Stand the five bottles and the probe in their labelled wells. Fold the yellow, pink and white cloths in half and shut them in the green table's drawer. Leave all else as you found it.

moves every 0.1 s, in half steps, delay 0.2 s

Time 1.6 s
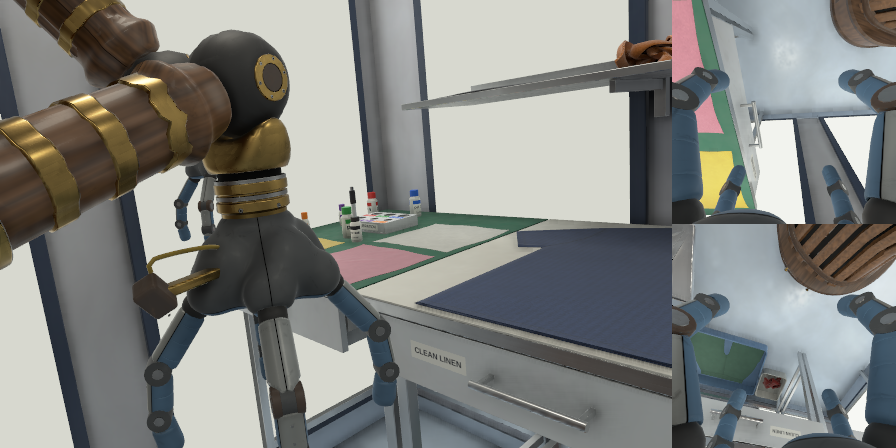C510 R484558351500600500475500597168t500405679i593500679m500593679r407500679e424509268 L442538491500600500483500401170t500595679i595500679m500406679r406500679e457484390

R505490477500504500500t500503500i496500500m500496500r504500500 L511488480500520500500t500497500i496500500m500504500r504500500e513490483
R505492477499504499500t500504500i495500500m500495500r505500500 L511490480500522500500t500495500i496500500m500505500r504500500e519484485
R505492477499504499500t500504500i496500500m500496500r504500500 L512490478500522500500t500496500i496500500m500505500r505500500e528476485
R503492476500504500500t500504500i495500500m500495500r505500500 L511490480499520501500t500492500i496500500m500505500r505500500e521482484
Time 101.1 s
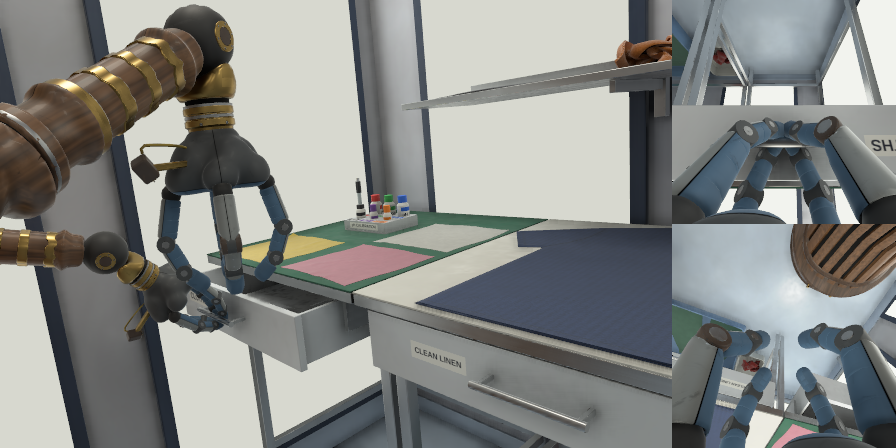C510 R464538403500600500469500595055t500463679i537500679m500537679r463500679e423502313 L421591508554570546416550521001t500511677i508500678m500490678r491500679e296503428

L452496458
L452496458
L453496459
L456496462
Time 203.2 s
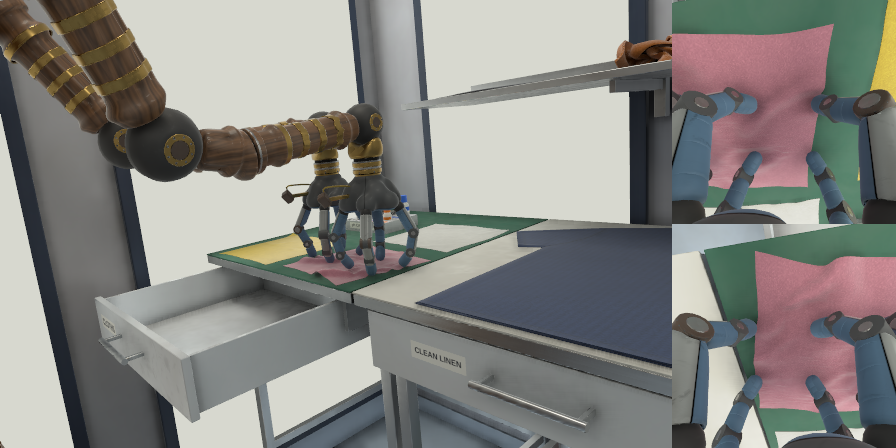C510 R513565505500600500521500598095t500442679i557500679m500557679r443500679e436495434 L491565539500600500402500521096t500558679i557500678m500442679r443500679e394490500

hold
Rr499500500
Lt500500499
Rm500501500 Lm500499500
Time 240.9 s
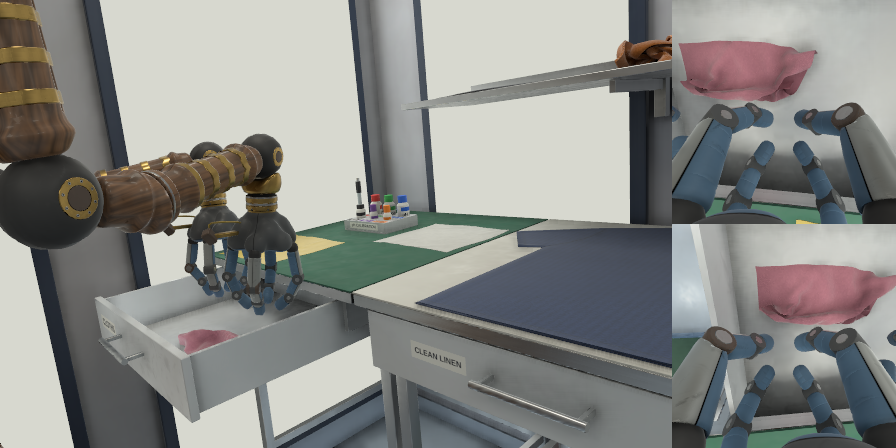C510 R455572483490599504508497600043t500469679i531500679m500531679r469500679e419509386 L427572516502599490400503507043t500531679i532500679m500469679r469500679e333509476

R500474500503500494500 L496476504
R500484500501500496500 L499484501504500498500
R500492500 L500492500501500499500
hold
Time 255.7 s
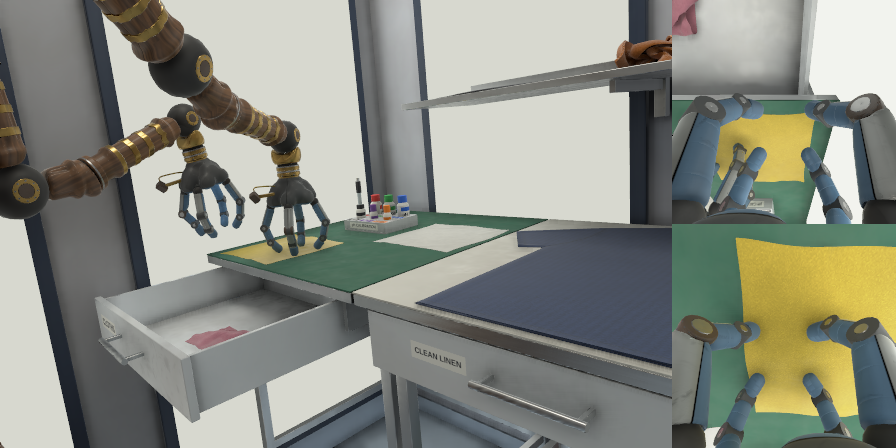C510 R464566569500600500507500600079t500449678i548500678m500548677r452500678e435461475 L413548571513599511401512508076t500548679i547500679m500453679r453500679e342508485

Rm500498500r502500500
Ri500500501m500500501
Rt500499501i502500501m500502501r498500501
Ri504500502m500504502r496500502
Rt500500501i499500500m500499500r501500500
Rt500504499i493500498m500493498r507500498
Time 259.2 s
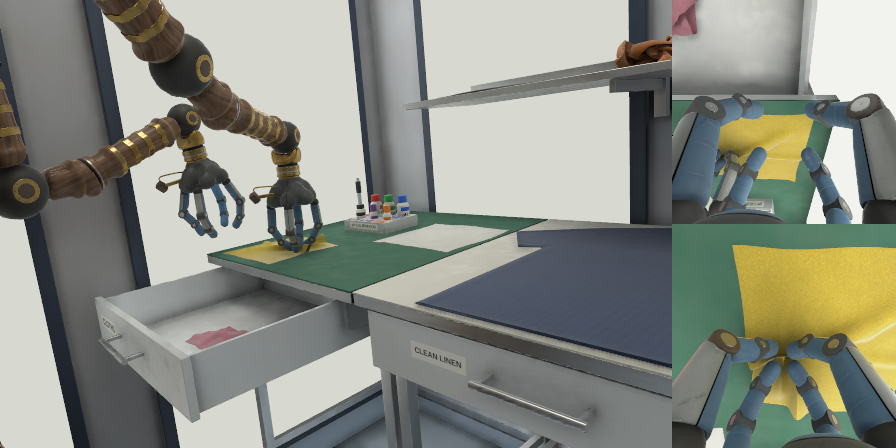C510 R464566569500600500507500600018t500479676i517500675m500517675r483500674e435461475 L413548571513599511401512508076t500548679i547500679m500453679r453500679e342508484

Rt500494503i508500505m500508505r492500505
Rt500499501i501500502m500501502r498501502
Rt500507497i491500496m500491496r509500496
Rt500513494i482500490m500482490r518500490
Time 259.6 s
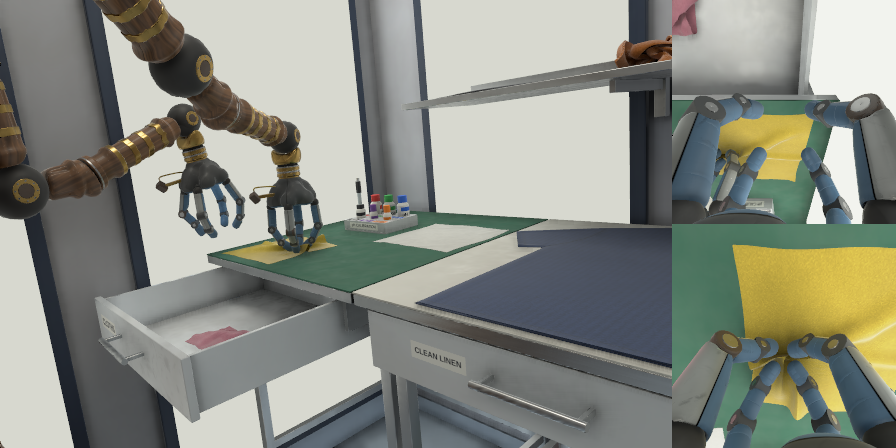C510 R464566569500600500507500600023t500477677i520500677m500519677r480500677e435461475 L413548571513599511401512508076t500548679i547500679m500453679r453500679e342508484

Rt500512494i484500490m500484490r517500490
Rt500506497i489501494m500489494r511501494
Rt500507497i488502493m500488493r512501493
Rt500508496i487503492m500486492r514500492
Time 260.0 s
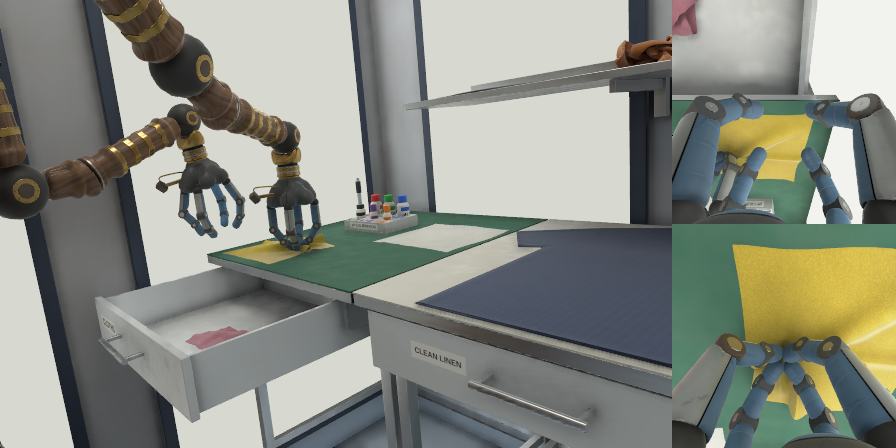C510 R464566569500600500507500600008t500485674i512497673m500512674r488500674e435461475 L413548571513599511401512508076t500548679i547500679m500453679r453500679e342508484

Rt500511494i483503490m500482489r518500489
Rt500513492i480503487m500478486r521500486
Rt500514491i480503486m500478485r522500485
Rm500477485
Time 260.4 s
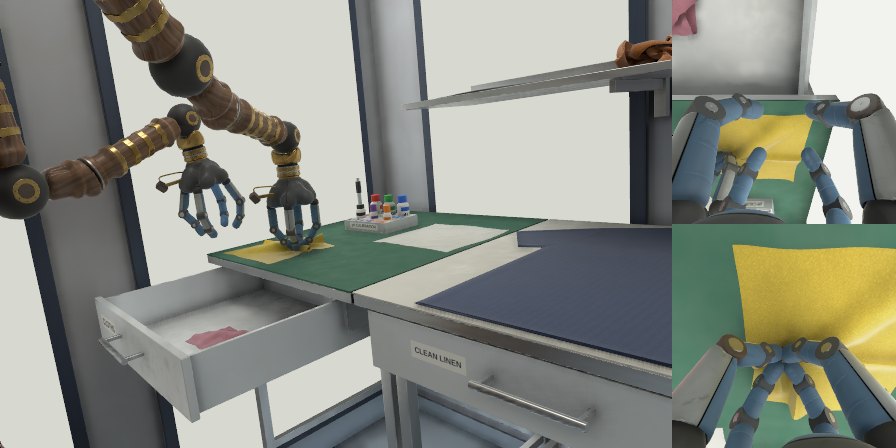C510 R464566569500600500507500600007t500485675i510497673m500512674r488500674e435461475 L413548571513599511401512508076t500548679i547500679m500453679r453500679e342508484

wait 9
R500494494 L503498500
R501492493 L506498503
R501488490501500501500 L513498507500500503500
R501482490503500503500 L519496509
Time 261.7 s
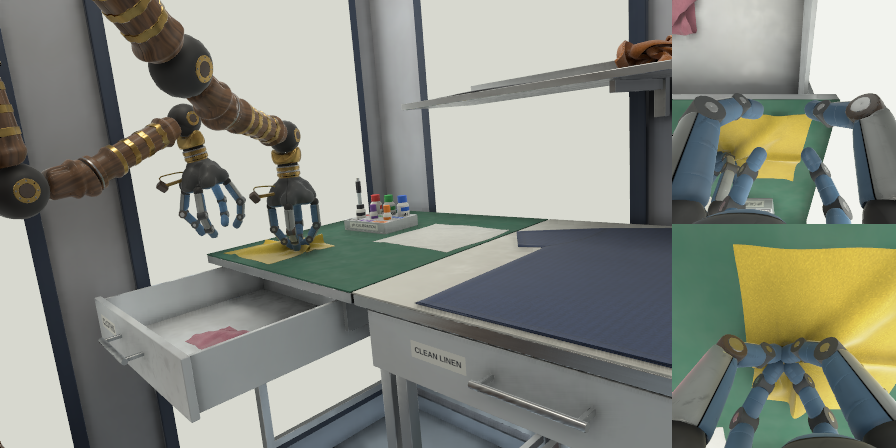C510 R465566569500600500507500600006t500485675i510496673m500511674r488499674e434462475 L414548572513599511401512508076t500548679i547500679m500453679r453500679e343508485

R504480490504500504500 L525496512497500503500
R505476488 L525498515
R505478486503500503500r523501485 L529498516497500503500
R508476486504500504500 L530498514496500504500
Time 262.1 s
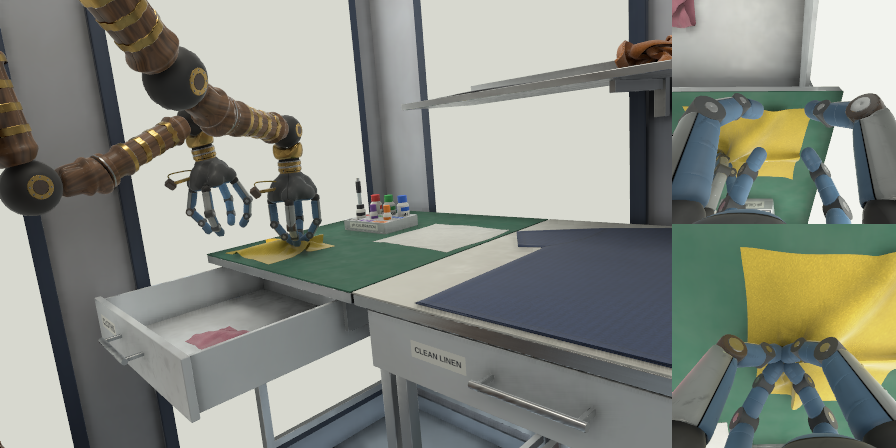C510 R465562568498600502507498600006t500485675i510496673m500511674r488499674e432468470 L419548575511599509401510508076t500548679i547500679m500453679r453500679e349507489

R513478480506500505500 L535496516496500504500
R515478478506500505500i480504486 L536496517497500503500
R515480475504500504500 L537498516496500502500
R515480475504500504500 L537498513496500502500
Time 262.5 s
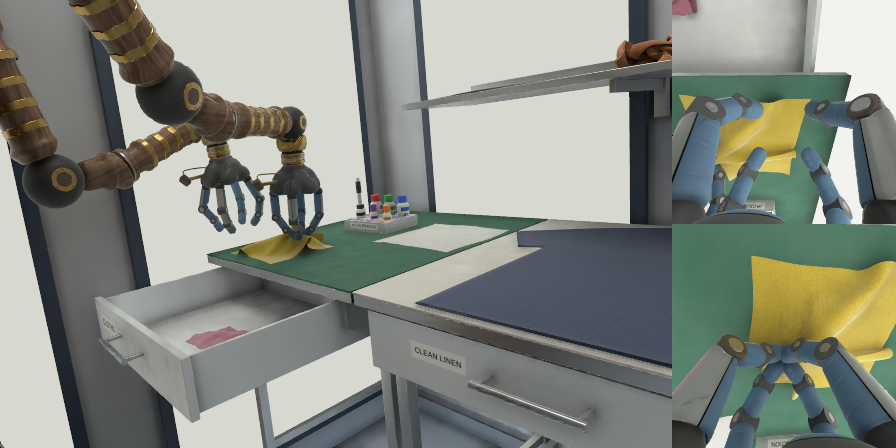C510 R468557565495600506507494600006t500485675i510496673m500511674r488499674e430475464 L426548579508600506401508508076t500548679i547500679m500452679r453500679e358505495

R516480474506500505500 L539496514494500503500
R516480474506500505500e498514485 L539496514e552480526
R516482477504500504500 L536496511497500503500
R512484481504500504500 L530498509496500502500
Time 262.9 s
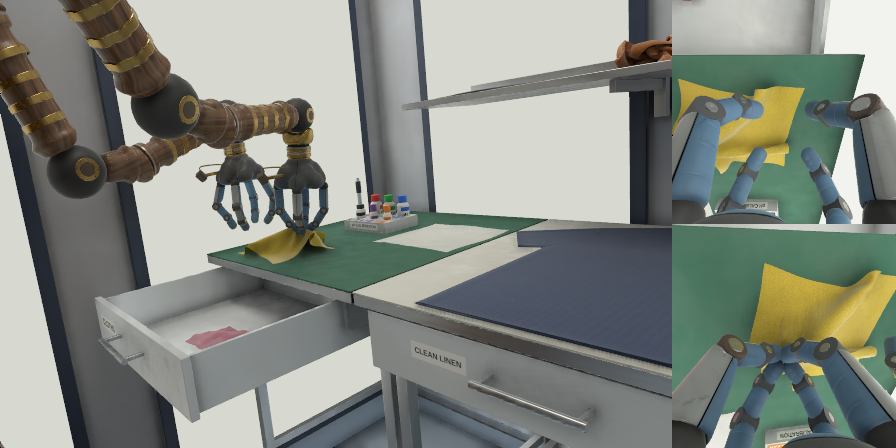C510 R471553560491599511508490599006t500485675i509496673m500511674r488499674e430480459 L435548583506600502400506508076t500548679i547500679m500452679r453500679e368501500

R508488486 L520498508
R504494490501500501500 L513498504
R501496493
L501496499
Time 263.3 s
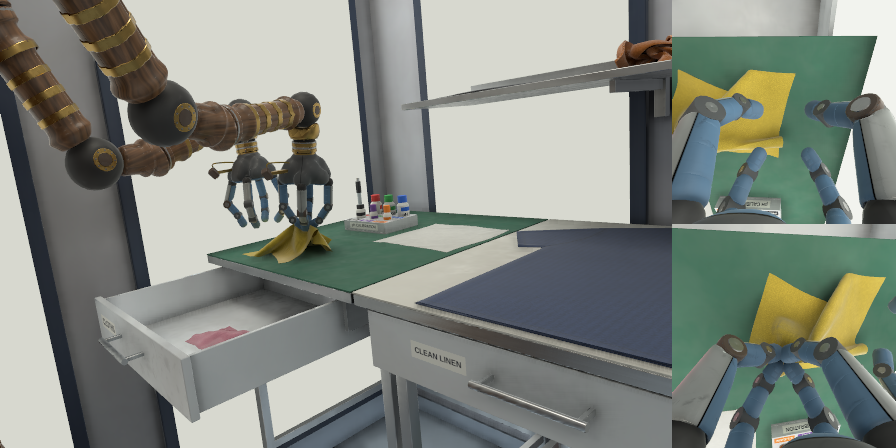C510 R473551557489599513508488599006t500485675i509496673m500511674r488499674e429482456 L440548584505600499400505508076t500548679i547500679m500452679r453500679e373499503

hold
hold
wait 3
R500498500
hold
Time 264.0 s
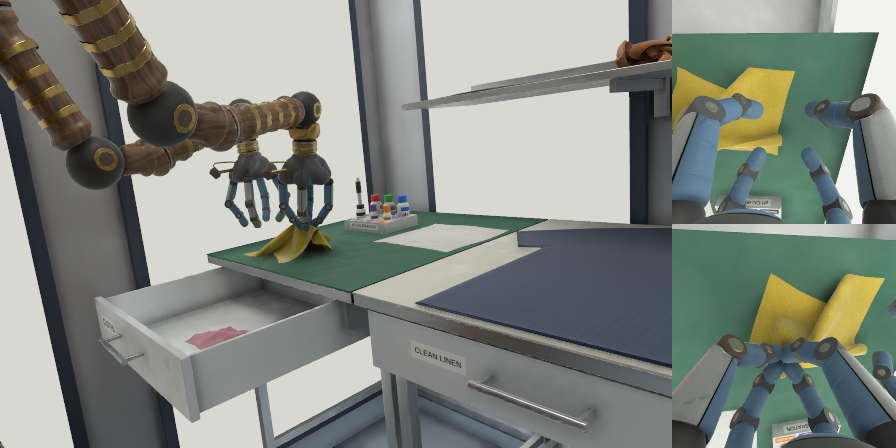C510 R473551557489599513508488599006t500485675i509496673m500511674r488499674e429482456 L440548585505600500400505508076t500548679i547500679m500452679r453500679e373499503

hold
hold
hold
hold
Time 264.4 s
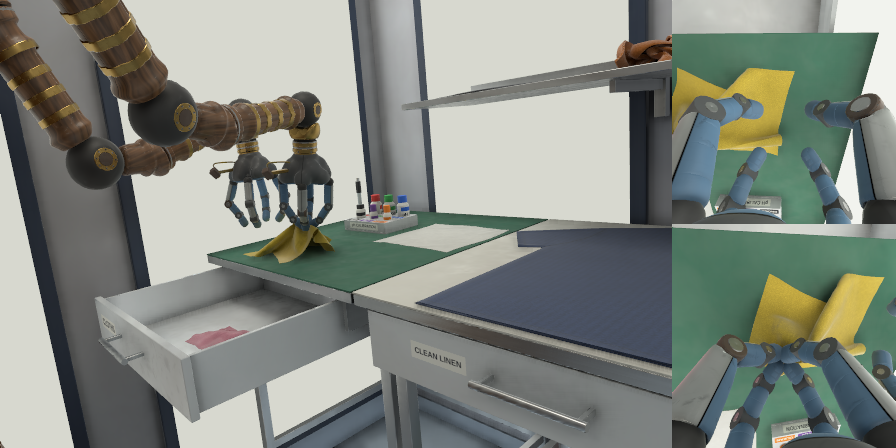C510 R473551557489599513508488599007t500485675i509496673m500511674r488500674e430482457 L440548585505600500400505508076t500548679i547500679m500452679r453500679e373499503

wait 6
L501498499i501500500m500499500r499500500
L501500501500502503500t500502500i503500500m500497500r497500500
L502500504
L503500506500504503500t500502500
L505500507500506503500t500504500i503500500m500497500r497500500
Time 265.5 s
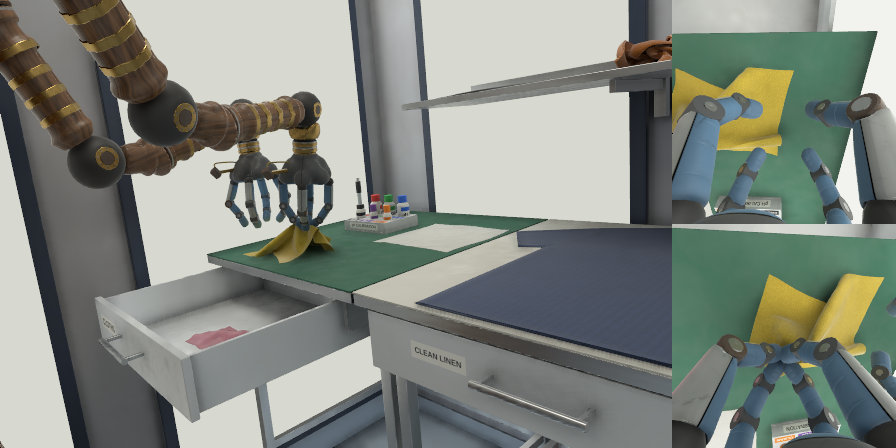C510 R473551557489599513508488599007t500485675i509496673m500511674r488500674e430482457 L440549585504600500400504508079t500549679i550500679m500450679r450500679e374498504

L506502508502506504500t500502500r498500500
L507502510502506504500t500505500i505500500m500495500r495500500
L507500510502506504500t500502500i502500500m500498500r498500500
L506500508500506503500t500505500i505500500m500495500r494500500
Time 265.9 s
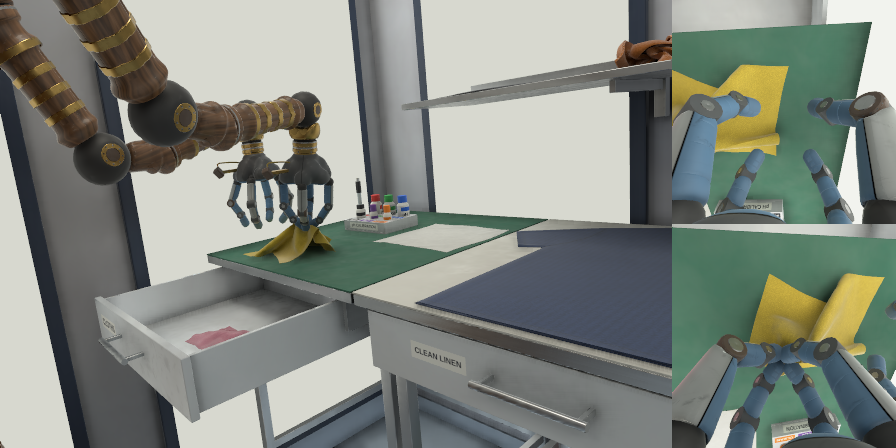C510 R473551557489599513508488599007t500485675i509496673m500511674r488500674e430482457 L441549588501600500401501513086t500553679i553500679m500447679r447500679e377497507

L505502510500506503500t500502500i502500500m500498500r498500500
L505502510502506504500t500506500i506500500m500494500r494500500
L506500508502506504500t500502500i502500500m500498500r498500500
L506500508502508504500t500506500i506500500m500494500r494500500
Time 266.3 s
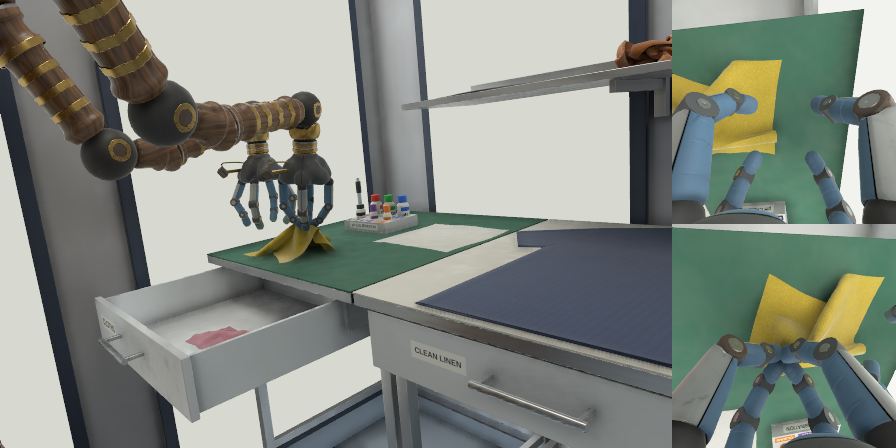C510 R473551557489599513508488599007t500485675i509496673m500511674r488500674e430482456 L443550591498600500402498517095t500558679i557500679m500443679r443500679e379495509

L507500510503508503500t500502500i502500500m500498500r498500500
L507502510501506501500t500506500i507500500m500493500r493500500
L505502510500506503500t500502500i503500500m500498500r498500500
L505502510502506504500t500506500i507500500m500493500r493500500
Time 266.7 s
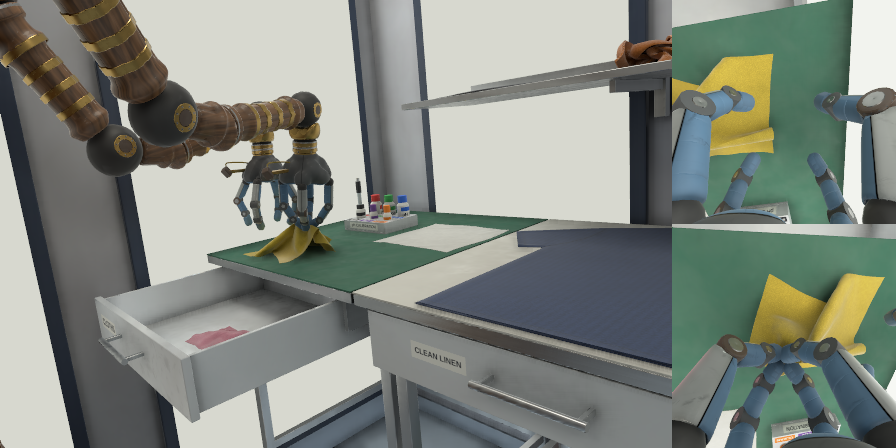C510 R473551557489599513508488599007t500485675i509496673m500511674r488500674e430482456 L444551593496600501403496523105t500563679i562500679m500438679r438500679e381493512

L506500511502506504500t500502500i502500500m500498500r498500500
L506504508502506504500t500506500i506500500m500493500r493500500
L506508508t500502500i502500500m500497500r497500500
Rt500515491 L506518505501504501500t500504500i505500500m500495500r495500500
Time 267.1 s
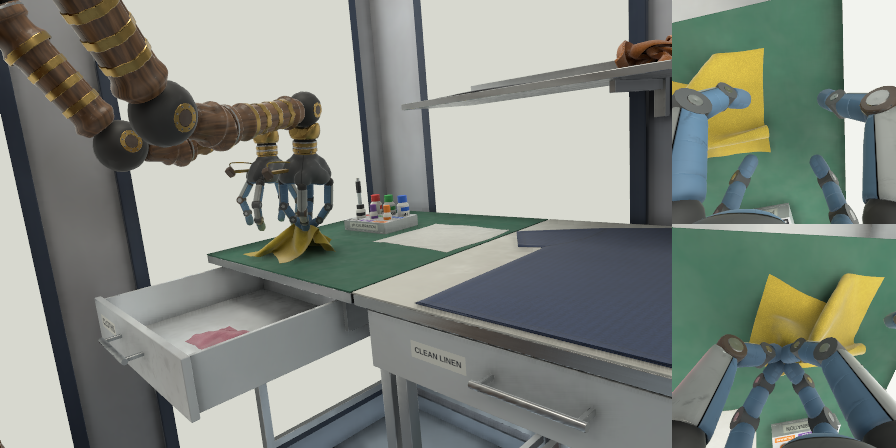C510 R473551557489599513508488599007t500485675i509496673m500511674r488500674e429482456 L445552596493600501404493527115t500568679i567500679m500433679r433500679e384491514

L506526505501504501500t500503500
L504532504
Rm500477484 L503534503500500500500
Rr523500484 L501530499
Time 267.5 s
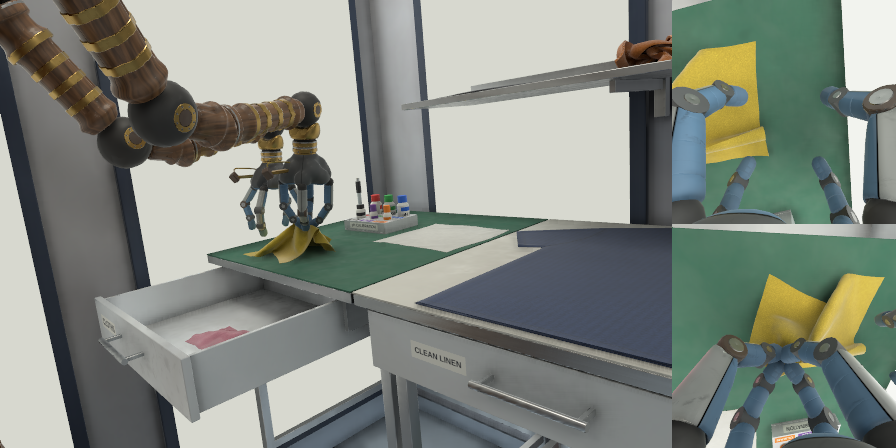C510 R473551557489599513508488599006t500485675i509496673m500512674r488500674e429482456 L447558598491600502405491530124t500572679i571500679m500429679r428500679e385489516

L500522497
L500514497
L500508497
L500504497
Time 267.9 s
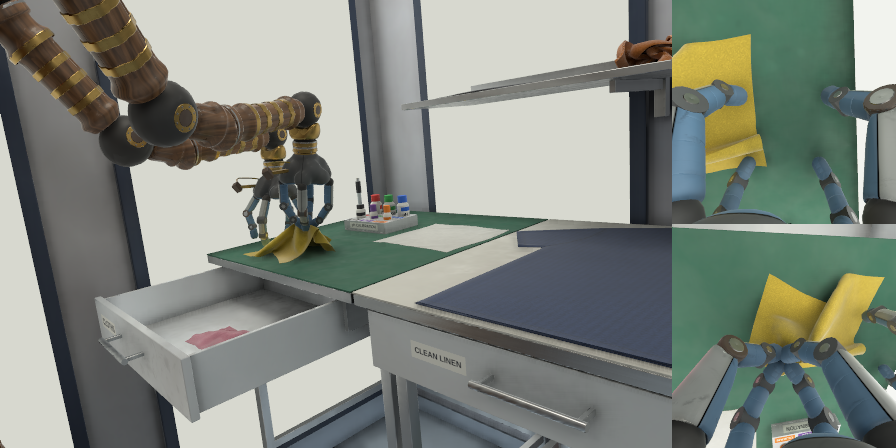C510 R473551557489599513508488599006t500485675i509496673m500512674r488500674e429482456 L447564598491600501405491529124t500572679i572500679m500428679r428500679e385489517

hold
Lm499499500
hold
hold
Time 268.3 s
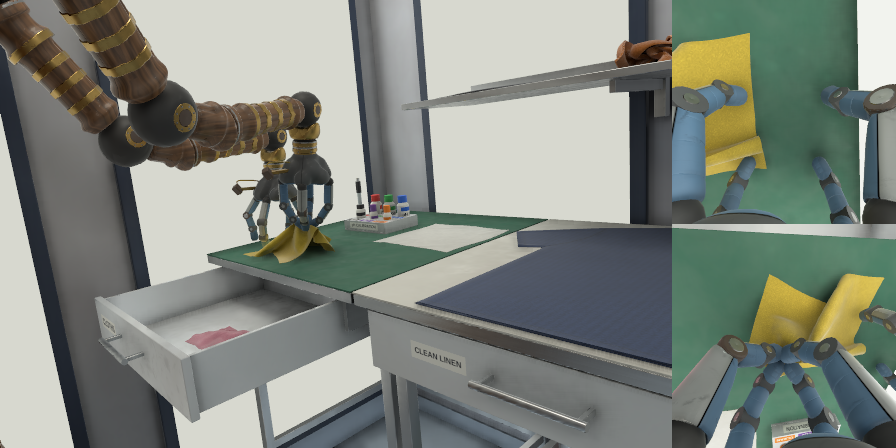C510 R473551557489599513508488599006t500485675i509496673m500511674r488500674e429482456 L447564598492600501405492530124t500572679i572500679m500429679r428500679e385489517

hold
Lm499498500
hold
L500500497
L504500501m499498500
L510500507
L513500507m499497500
R500498497 L513498507m497496500
L513498507
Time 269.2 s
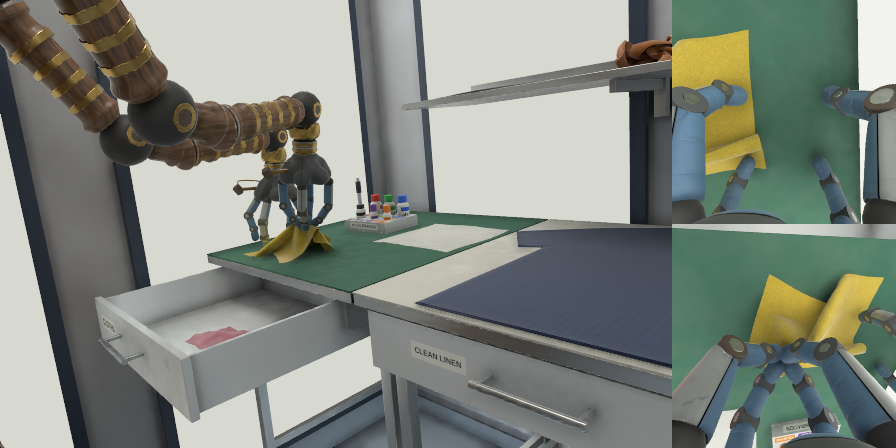C510 R473551557489599513508488599006t500485675i509496673m500511674r488500674e430482456 L448565599492600501405492530123t500572679i572500679m502429679r428500679e387487519

L513498507
L513498507m497496500
L513498507
L513498507
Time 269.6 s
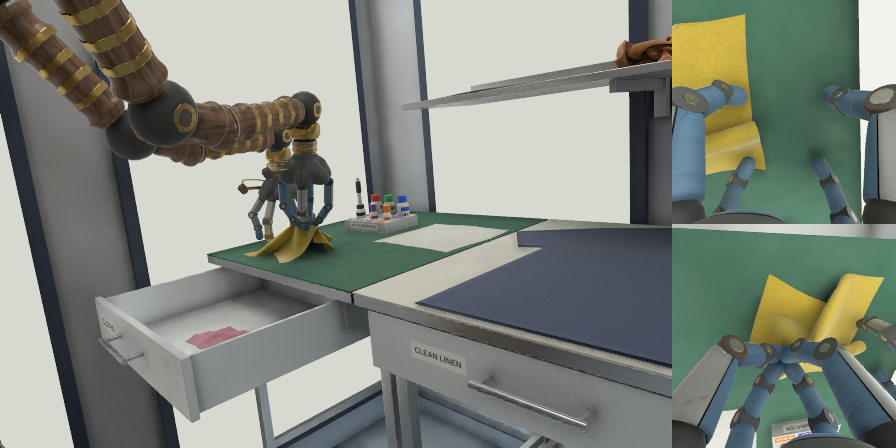C510 R473551557489599513508488599006t500485675i509496673m500511674r488500674e429482456 L451565601492600501405492530124t500572679i572500679m501428678r428500679e389485521

L513498507
Lm498497501
hold
Lm498498501
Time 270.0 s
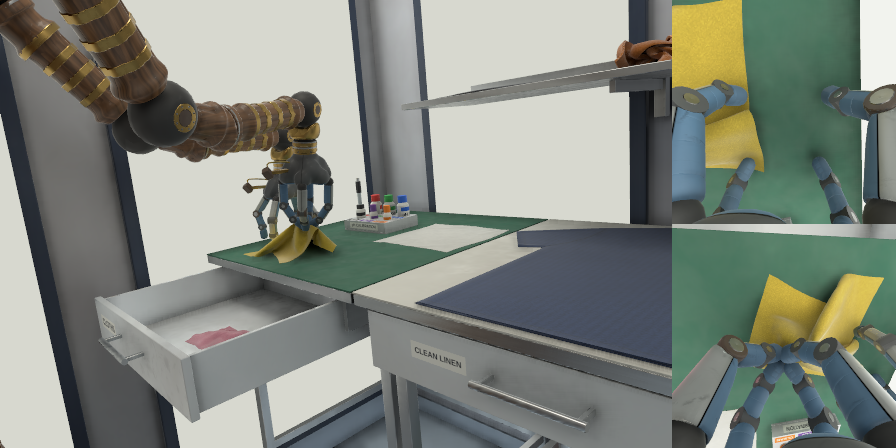C510 R473551557489599513508488599006t500485675i509496673m500511674r488500674e429482456 L454565603492600501405492530125t500572679i572500679m500427678r428500679e391482523

hold
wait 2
L500496497
L500492497m500499500
L500484497t500499500i500500499m501502500r501500500
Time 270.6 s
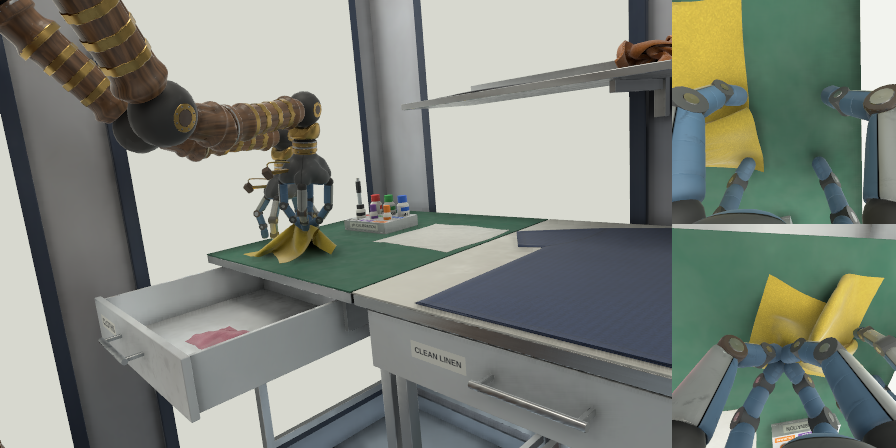C510 R473551557489599513508488599006t500485675i509496673m500511674r488500674e429482456 L454564603492600501405492530126t500572679i572500679m499427679r428500679e391483523

L498478496t500498500i498500500r502500500
L497478492i497500500m501503500r503500500
L495482487t500493499i490500499m500510499r511500499
L495488485500498497500t500497500i497500500m500504500r503500500
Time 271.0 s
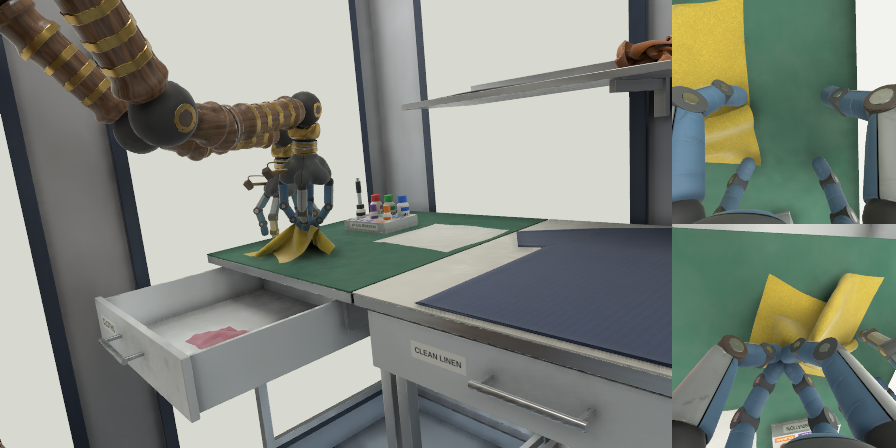C510 R473551557489599513508488599006t500485675i509496673m500511674r488500674e429482456 L454561603492600502405492529124t500571679i571500679m500428679r429500679e391483522

L492494482t500494499i492500499m500508499r508500499
L491498481500498497500t500498500i500500501m500502500r500500501
L491500478501496496500t500496500i494500500m500506500r506500500
L491500478t500491499i486500498m500514498r514500498
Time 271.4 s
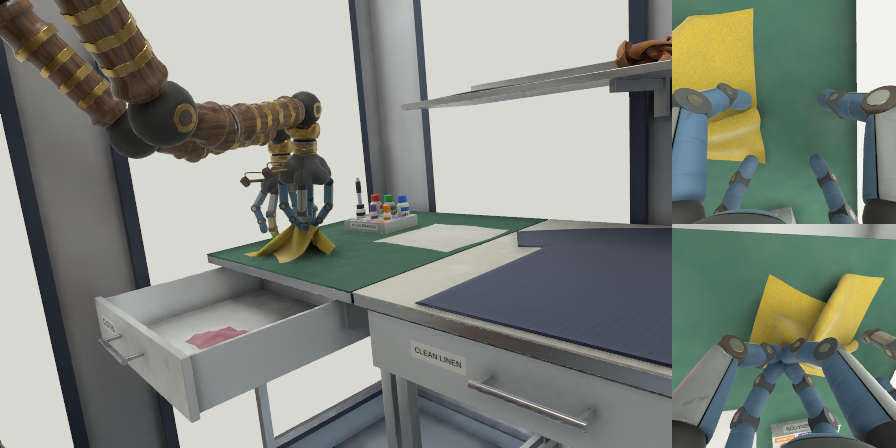C510 R473551557489599513508488599006t500485675i509496673m500511674r488500674e429482456 L453560600493600502404493529110t500565678i563500678m500436678r437500679e388486519

L491500478500498497500t500496501i497500500m500503501r503500500
L493500478498498496500t500497500i497500500m500504500r503500500
L492502476498498496500t500500501i504500501m500497501r496500501
L492504482500498497500
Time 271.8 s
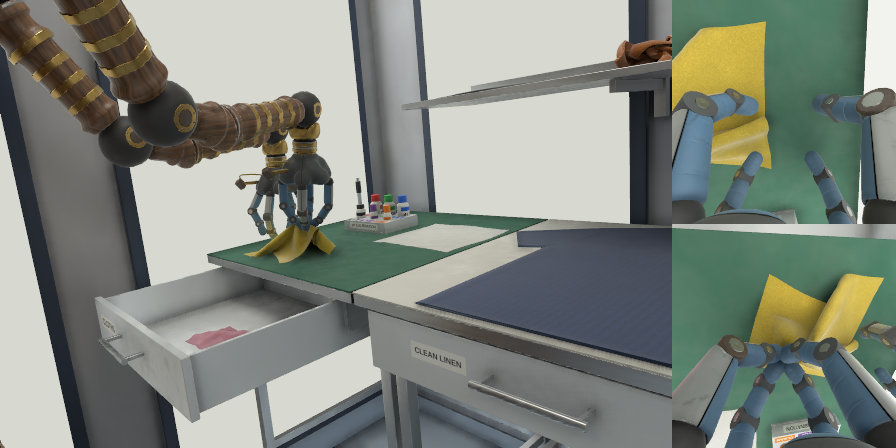C510 R473551557489599513508488599006t500485675i509496673m500511674r488500674e429482456 L451560596496600502404496526096t500559679i556500678m500443678r444500678e384490514

L492508485500498497500t500499500i501500500m500499500r499500500
L497512489
L498512493
L498512496
